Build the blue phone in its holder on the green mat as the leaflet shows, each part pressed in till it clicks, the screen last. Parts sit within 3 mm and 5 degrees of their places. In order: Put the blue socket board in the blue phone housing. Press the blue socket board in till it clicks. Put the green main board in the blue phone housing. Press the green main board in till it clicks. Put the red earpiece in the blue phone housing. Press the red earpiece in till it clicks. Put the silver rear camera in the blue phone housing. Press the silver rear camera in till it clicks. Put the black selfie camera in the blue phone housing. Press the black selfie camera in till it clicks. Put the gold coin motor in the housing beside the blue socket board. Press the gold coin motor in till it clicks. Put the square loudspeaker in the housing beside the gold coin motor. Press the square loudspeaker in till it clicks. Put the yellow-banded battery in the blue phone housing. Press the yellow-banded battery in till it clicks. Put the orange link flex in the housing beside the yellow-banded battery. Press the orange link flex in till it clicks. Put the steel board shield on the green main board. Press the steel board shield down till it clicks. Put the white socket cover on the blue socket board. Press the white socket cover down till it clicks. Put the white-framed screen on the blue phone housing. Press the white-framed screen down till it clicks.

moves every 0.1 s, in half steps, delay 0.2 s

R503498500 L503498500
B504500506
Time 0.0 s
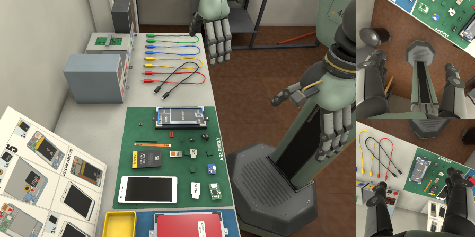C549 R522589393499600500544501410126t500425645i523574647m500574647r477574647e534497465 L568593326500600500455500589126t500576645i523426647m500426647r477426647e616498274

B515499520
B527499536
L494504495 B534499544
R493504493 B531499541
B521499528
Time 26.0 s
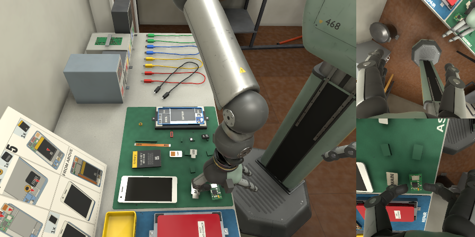C549 R531651315500600500599500515028t500476629i523602629m500522631r477602629e511547380 L586593292500600500443500582126t500576645i523426647m500426647r477426647e648502257

hold
R503508503
R503518503500502500500
R503516503
R502510504
hold
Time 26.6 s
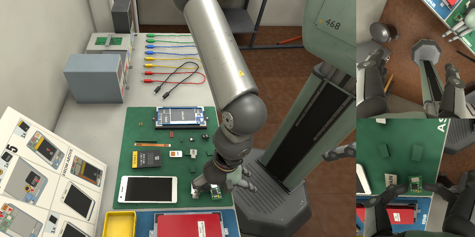C549 R531653315500600500599500515028t500476629i523602629m500522631r477602629e511549379 L586593292500600500443500582126t500576645i523426647m500426647r477426647e648502257

R500500503
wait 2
Rt500501500m500498500
Rt500504500m500495500
hold
Rt500504500m500495500
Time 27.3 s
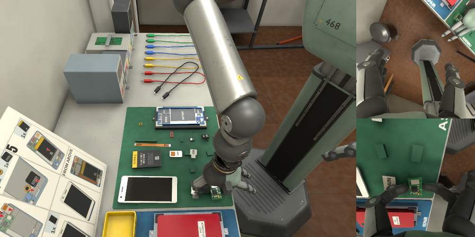C549 R531655315500600500599500515027t500476629i523602629m500522631r477602629e511550379 L586593292500600500443500582126t500576645i523426647m500426647r477426647e648502257

Rt500504500m500496500
Rt500500499i500499501m500498499r500499501
Ri500497503r500497503
hold
Rt500501499i500496504m500497499r500496504
Ri500495504r500495504
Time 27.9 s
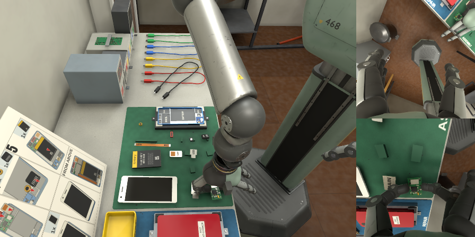C549 R532655315500600500599500515021t500478629i523602630m500518631r477602630e511550379 L586593292500600500443500582126t500576645i523426647m500426647r477426647e648502257

Ri500497502r500497503
R500496503i500499500r500499500
R500484503i500499501r500499500
R499468504
R493460516r500499501
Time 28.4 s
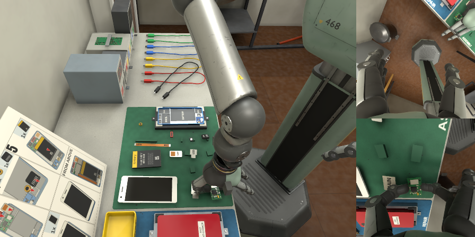C549 R531655315500600500599500515021t500478629i523596634m500517631r477597634e511550379 L586593292500600500443500582126t500576645i523426647m500426647r477426647e648502257

R486458530
R471472555500502500500i500501499
R457490575500504500500
R449500587500506500500
R448500591500506500500i500499500e465488585
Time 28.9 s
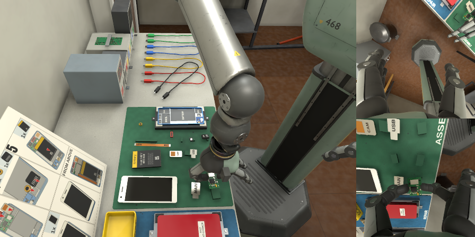C549 R528646322500600500599500514021t500478629i523596635m500517631r477596635e506544387 L586593292500600500443500582126t500576645i523426647m500426647r477426647e648502257

R451500591500504500500
R452498589501504499500
R452500589501506499500
R451498588
R451500591500504500500
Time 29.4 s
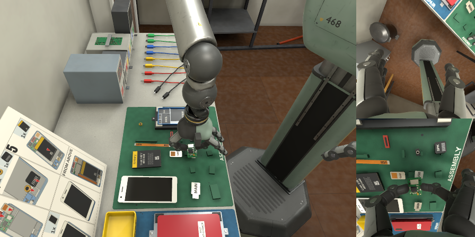C549 R514646345500600500600500509021t500478629i523595635m500517631r477595635e498542410 L586593292500600500443500582126t500576645i523426647m500426647r477426647e648502256

R452500589500504500500
R452502587500504500500e502492586
R455508581500504500500
R467518562501504501500
R480524539
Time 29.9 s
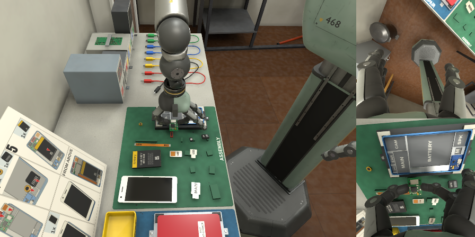C549 R500647369500600500600500505021t500478629i523595635m500517631r477595635e496541436 L586593292500600500443500582126t500576645i523426647m500426647r477426647e648502256

R491518519
hold
hold
hold
hold
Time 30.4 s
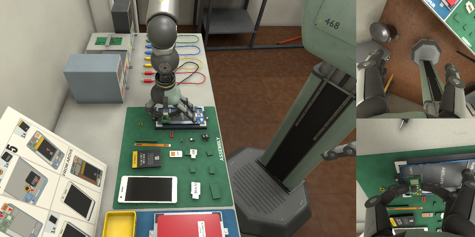C549 R494651379500600500600500504021t500478629i523595635m500517631r477595635e497543444 L586593292500600500443500582126t500576645i523426647m500426647r477426647e648502257

hold
R503498500
hold
R501498499
hold
R503498500
hold
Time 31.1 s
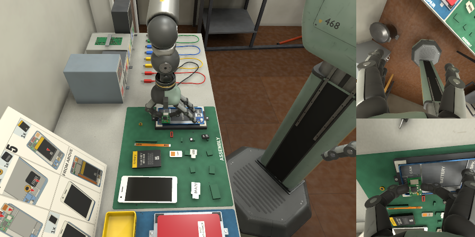C549 R494651378500600500600500503021t500478629i523595635m500517631r477595635e497543444 L586593292500600500443500582126t500576645i523426647m500426647r477426647e648502257

R503500503
R503504503499500499500
R503506503
R501506501
hold
hold
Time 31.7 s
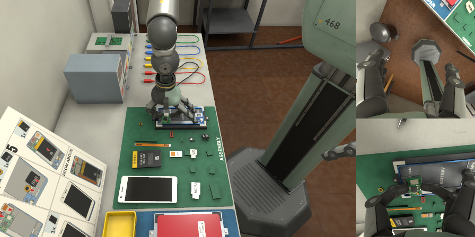C549 R495652379500600500600500503021t500478629i523595635m500517631r477596635e497544444 L586593292500600500443500582126t500576645i523426647m500426647r477426647e648502257

hold
Rt500501500m500499500
Rt500499500m500499500r500501500
Rm500501500
hold
Rt500498500m500502500
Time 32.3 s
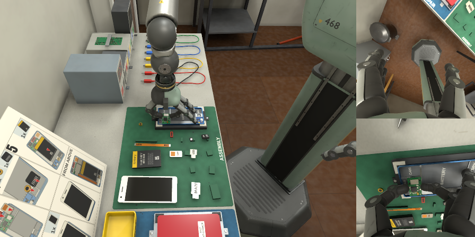C549 R495652378501600500600499504021t500478629i523595635m500517631r477597634e497544444 L586593292500600500443500582126t500576645i523426647m500426647r477426647e648502257

Rm500502500
Rt500496500m500503500r500499501
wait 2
Rt500497501r500498501
R501496501r500497502
R501490501r500498501
R500488500t500500501r500500499
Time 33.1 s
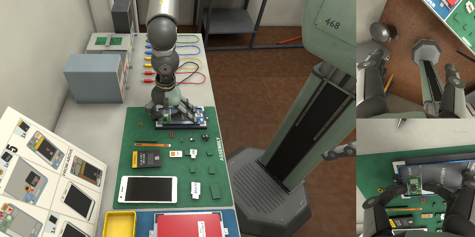C549 R495652378501600500600499504029t500474628i523595635m500521631r477597634e497544444 L586593292500600500443500582126t500576645i523426647m500426647r477426647e648502257

Rt500502500i500502499m500501500r500503498
Rt500503500i500505497r500506496
Ri500506496r500506496
hold
R491500497500500497500t500501500i500502498r500502498
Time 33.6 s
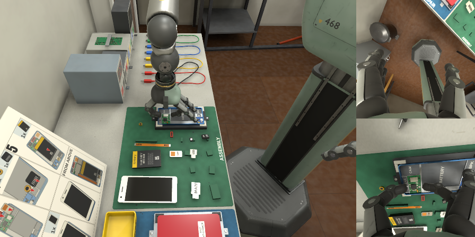C549 R495651378500600500600500504029t500474629i523598633m500522631r477598633e497543444 L586593292500600500443500582126t500576645i523426647m500426647r477426647e648502257

R471502490501498493500r500502498
R467510488500498492500i500501499
R483520495500500494500i500503497
R497526500
R501526501
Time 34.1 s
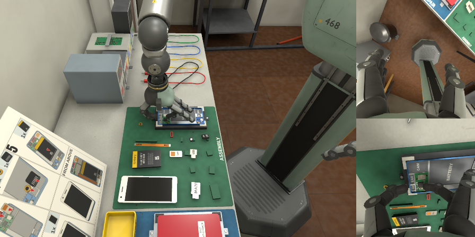C549 R490652377505600500600495504028t500476629i523600632m500522631r477602630e496544442 L586593292500600500443500582126t500576645i523426647m500426647r477426647e648502257

R501528501
R500526503t500500501m500501505
hold
Rm500501507
Rt500499503m500501508
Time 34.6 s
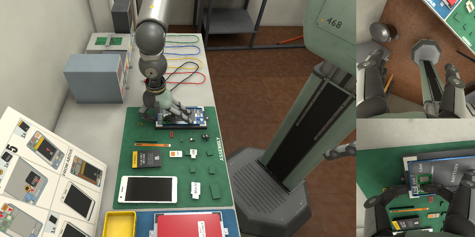C549 R490654376506600500600494504027t500477627i523600631m500522626r477603629e496546441 L587593292500600500443500582126t500576645i523426647m500426647r477426647e648502257

R500526503m500501509
R500530503t500498504m500502510
R500534503m500502511
hold
Rt500497505m500502511
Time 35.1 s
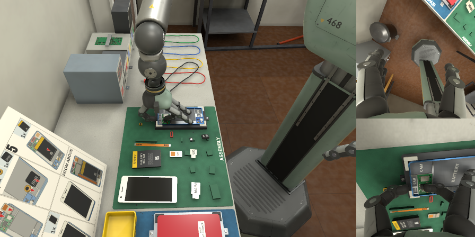C549 R489654376506600500600494504027t500478627i523600631m500522627r477603629e496546441 L587593292500600500443500582126t500576645i523426647m500426647r477426647e648502257

Rm500502512
Rt500497505
Rm500503512
R500520503t500501502i500502498m500499505e498500493
R500490503t500503501m500496503
R509468487501504501500t500505500m500496502
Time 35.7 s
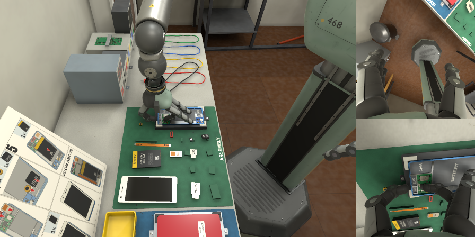C549 R490654376506600500600494504026t500477629i523600631m500521629r477603629e496546441 L587593292500600500443500582126t500576645i523426647m500426647r477426647e648502257

R531456461500512503500t500505499i500503497m500494500
R548472443500518503500t500504499m500495499
R552508439500520500500t500503499
R539526452500516500500t500498499m500499499
R518518478t500503498i500502498m500492496r500498502
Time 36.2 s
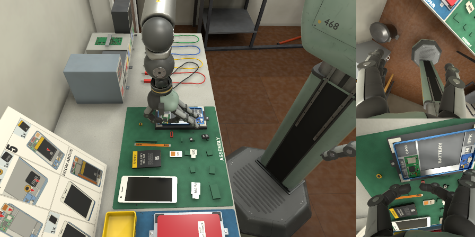C549 R496648367505600500600495494015t500482629i523599632m500515631r477603629e496542436 L586593292500600500443500582126t500576645i523426647m500426647r477426647e648502257

R504504496t500501500i500503497m500499500r500500501
Rt500501500m500498500
R503498503t500502501i500503498m500503502
hold
R501502501t500501500i500504496r500501499
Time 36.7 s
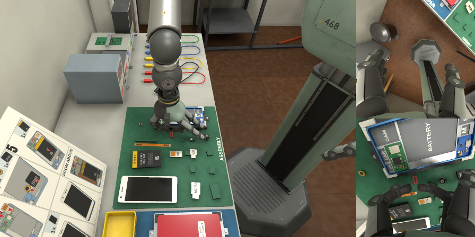C549 R500651362505600499599495489010t500483628i523598633m500511630r477602630e496545430 L586593292500600500443500582126t500576645i523426647m500426647r477426647e648502257

R501516501
R501528501m500501500
R503524503500498500500r500502498
R501514501
hold
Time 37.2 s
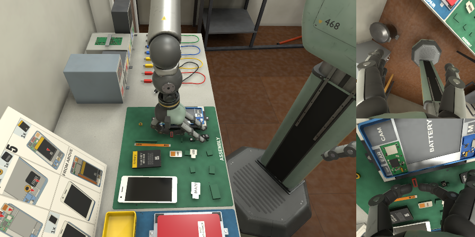C549 R500655362505600499599495490011t500484629i523602629m500513631r477601631e495547429 L586593292500600500443500582126t500576645i523426647m500426647r477426647e648502257

R501500501
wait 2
Rt500503500m500497500r500502498
Rt500505500m500495500
hold
Rt500504500m500495500r500502498
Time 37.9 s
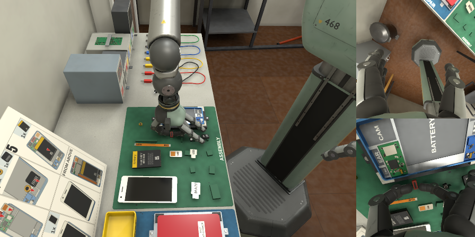C549 R500656362505600499599495490010t500485629i523602629m500513631r477601631e496548429 L586593292500600500443500582126t500576645i523426647m500426647r477426647e648502257

Rt500504500m500495500
Rt500499500m500499499
Rt500500499i500497503m500498498r500501499
Rr500499500
Rt500502499i500496504m500497499
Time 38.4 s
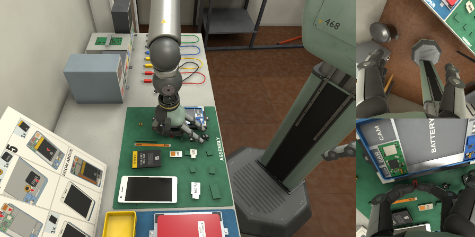C549 R500656362505600499599495490003t500488629i523602629m500509631r477600631e496548429 L586593292500600500443500582126t500576645i523426647m500426647r477426647e648502257

Ri500495504
Ri500497503r500502499
Ri500499501
Ri500499501
Ri500500499
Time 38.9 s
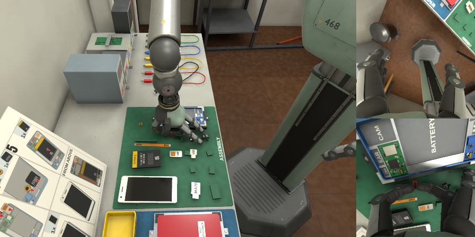C549 R500656362505600499599495490003t500488629i523597634m500509631r477596635e496548429 L586593292500600500443500582126t500576645i523426647m500426647r477426647e648502257

Ri500500499r500499500
hold
R502500504i500499501r500498502
hold
R501500501
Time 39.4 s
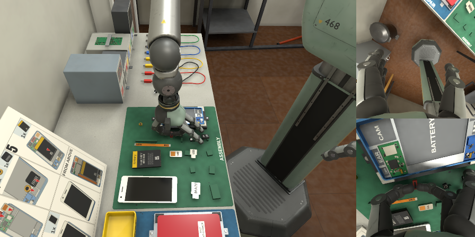C549 R500656362505600499599495490003t500488629i523597633m500509631r477596634e496548429 L586593292500600500443500582126t500576645i523426647m500426647r477426647e648502257

R501500501r500500499
R501498501
R501492501
R501482501e501484499
R501474501
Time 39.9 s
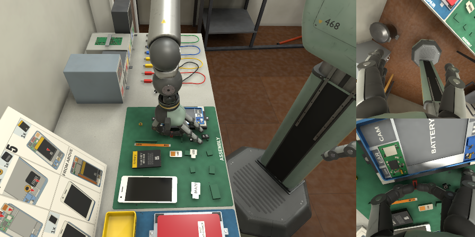C549 R500656363505600500599495490003t500488629i523595635m500509631r477594636e496548429 L586593292500600500443500582126t500576645i523426647m500426647r477426647e648502257

R497470506
R481464532500492500500
R463464561500484500500
R455490575500482500500
R457518572500482500500
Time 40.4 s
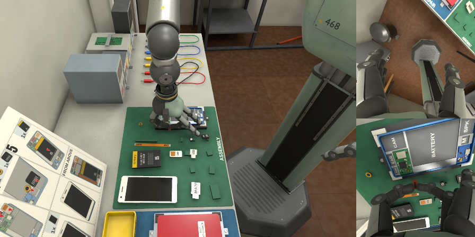C549 R497648367505600500600495494003t500488629i523595635m500509631r477593637e496544433 L586593292500600500443500582126t500576645i523426647m500426647r477426647e648502257

R475522545
R492508514
hold
hold
hold
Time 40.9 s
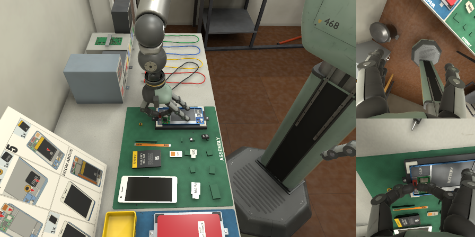C549 R489651379505600500600495504003t500488629i523595635m500509631r477593637e497544444 L586593292500600500443500582126t500576645i523426647m500426647r477426647e648502257

hold
R501502501
R500506500
R500506500500502500500
R503504500
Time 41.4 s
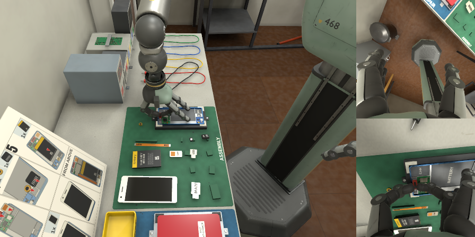C549 R489651379505600500600495504003t500488629i523595635m500509631r477593637e497544444 L586593292500600500443500582126t500576645i523426647m500426647r477426647e648502257

hold
hold
hold
Rt500501500m500498499r500503498
Rt500500501m500499500r500501500
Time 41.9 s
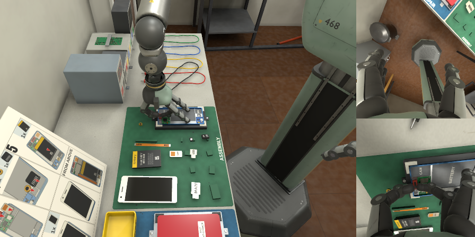C549 R489652379505600500600495503003t500488629i523595635m500509631r477593637e497544444 L586593292500600500443500582126t500576645i523426647m500426647r477426647e648502257

Rt500499500m500501500
hold
Rt500498500m500502500r500499501
Rt500497500m500502500r500500501
Rt500494501m500504500
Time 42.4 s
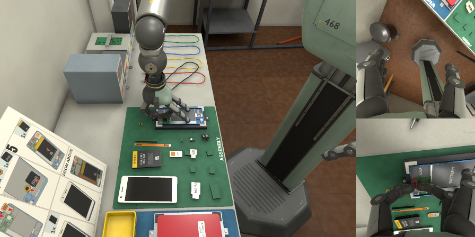C549 R489652379505600500600495503004t500488629i523595635m500510631r477593637e497544444 L586593292500600500443500582126t500576645i523426647m500426647r477426647e648502257

Rt500494501
Rt500494501m500503500
Rt500495501r500501499
R500496503t500497501i500501499r500503498
R501488501t500501500i500503498r500505496
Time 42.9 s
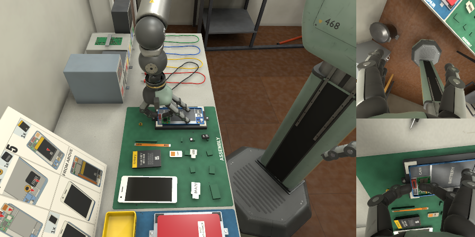C549 R489652379505600500600495503013t500483629i523595635m500514631r477592638e497544444 L586593292500600500443500582126t500576645i523426647m500426647r477426647e648502257

R501486501t500503500r500506495
Ri500504497r500506496
Ri500503497m500500499r500504497
Ri500503497r500504497
Ri500503497r500506495
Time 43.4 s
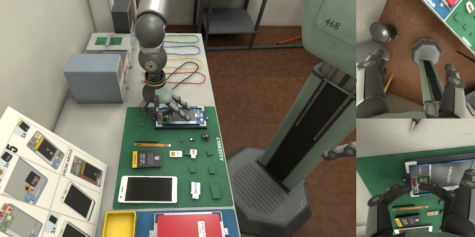C549 R489650379505600500600495503013t500483629i523599632m500514631r477595636e497544444 L586593292500600500443500582126t500576645i523426647m500426647r477426647e648502257

R494500500500498503500r500505495
R482502499500498508500e498494490
R480506501499498510500r500503497
R490512502r500502498
R499516501
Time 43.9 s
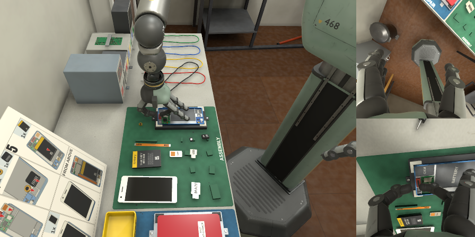C549 R486651379502600500600498504012t500484629i523599632m500514631r477599633e497543444 L586593292500600500443500582126t500576645i523426647m500426647r477426647e648502257

R503514500
R501512501r500501500
R500512500r500501499
Rm500502504
Rr500503497
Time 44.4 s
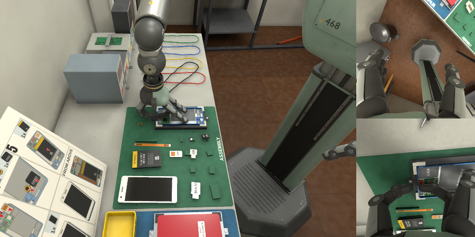C549 R486653379501600500600499504012t500484629i523599632m500513628r477600632e497544443 L586593292500600500443500582126t500576645i523426647m500426647r477426647e648502257

Rm500502505r500504496
R500500500t500495500m500508506r500504496
R500486500m500509506r500501499
R504472496500508500500i500504496m500510505
R509462487500522497500
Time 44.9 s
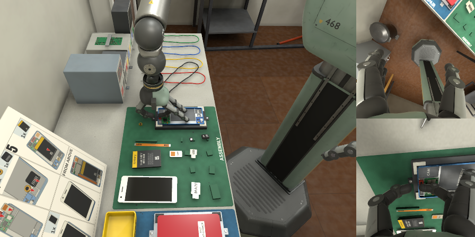C549 R486653379501600500600499504015t500482629i523599632m500515630r477604628e497544443 L586593292500600500443500582126t500576645i523426647m500426647r477426647e648502257

R517466470500542494500m500500499r500499501
R527482451500566494500m500497498
R530494438500582494500m500497497e494512454
R532500431497590494500m500498498e496514455
R534500431497594494500
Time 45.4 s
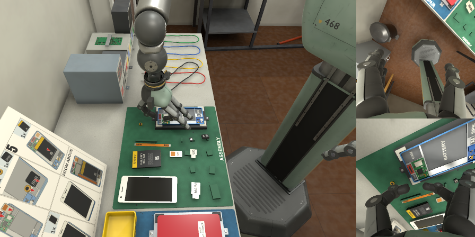C549 R490646370504600498594495466024t500479629i523599632m500521632r477603629e496543440 L586593292500600500443500582126t500576645i523426647m500426647r477426647e648502257

R534498434496592496500
R536498435494592497500
R535500437493590499500
R529510448493576499500
R521526462496552499500
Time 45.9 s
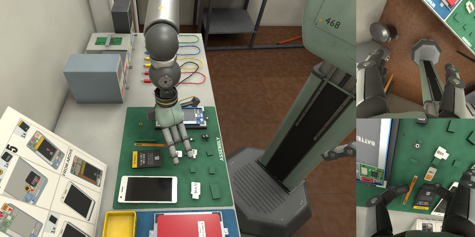C549 R499646352504599490535489407023t500479629i523599632m500520631r477603629e496548430 L586593292500600500443500582126t500576645i523426647m500426647r477426647e648502257

R513530480499530499500
R505516494500512500500
hold
hold
hold
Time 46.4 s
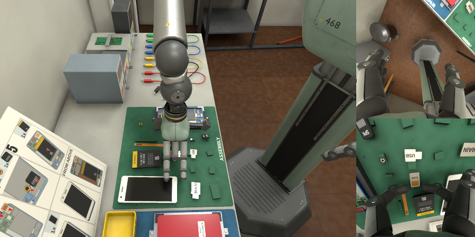C549 R503651344501599487502487401023t500479629i523599632m500520631r477603629e496555423 L586593292500600500443500582126t500576645i523426647m500426647r477426647e648502257

R501498501
R503506500
R504520498500502500500e501506490
R504526498
R501516499
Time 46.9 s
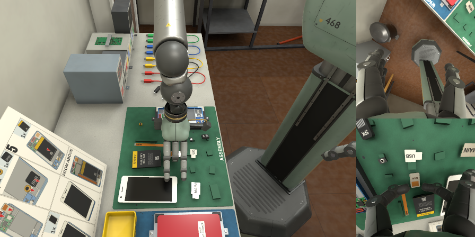C549 R503653344501599487502487401023t500479629i523599632m500520631r477603629e496555423 L586593292500600500443500582126t500576645i523426647m500426647r477426647e648502257

R501508501
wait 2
Rt500501500i500503497m500498500
Rt500504500m500495500
hold
Rt500504500m500495500
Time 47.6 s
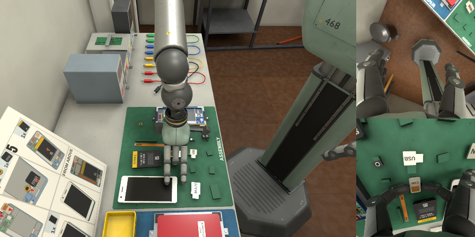C549 R503656343500599487501487401023t500479629i523599632m500519631r477603629e496557422 L586593292500600500443500582126t500576645i523426647m500426647r477426647e648502257

Rt500504500m500496500
Rt500499499m500498498r500499501
Rt500499499i500502498m500498498r500496503
Ri500501499r500496504
Rr500495504
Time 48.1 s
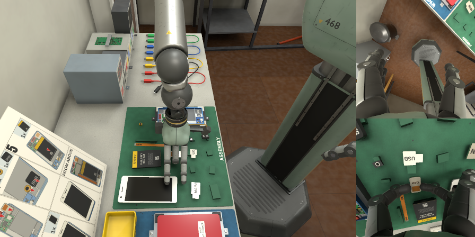C549 R503656343500599487501487401016t500482629i523598633m500516631r477602629e496557422 L586593292500600500443500582126t500576645i523426647m500426647r477426647e648502257

Rt500501500i500501499m500498500r500496504
hold
R501496501r500497502
R501490501r500501499
R501482501t500502500m500497499
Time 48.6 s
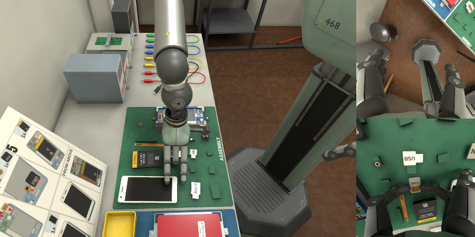C549 R503656343500599487501487401016t500481629i523595635m500515631r477597634e496557422 L586593292500600500443500582126t500576645i523426647m500426647r477426647e648502257

R501476501r500499500
R502470504
R498464517503500500500t500502499
R491462536507500501500
R484474564508498500500
